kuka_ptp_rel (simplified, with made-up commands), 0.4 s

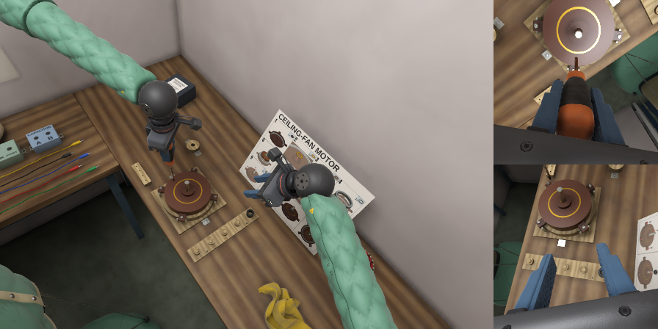R joints 68 35 -77 105 -78 65 -49, 690 49 1102, -22 62 -76, 94 35 1, 46. L joints 96 65 -108 132 -97 79 18, 556 280 1095, 0 0 -100, -76 -64 0, 29. Torso joints 844. Base. Camera 370 -218 1801, 41 40 -82, 79 -60 10

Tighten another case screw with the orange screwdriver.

L: PTP_REL {A1 -2.75, A2 4.86, A3 -0.18, A4 2.44, A5 -3.34, A6 -0.74, A7 41.86}
L: GRIP(19.1)
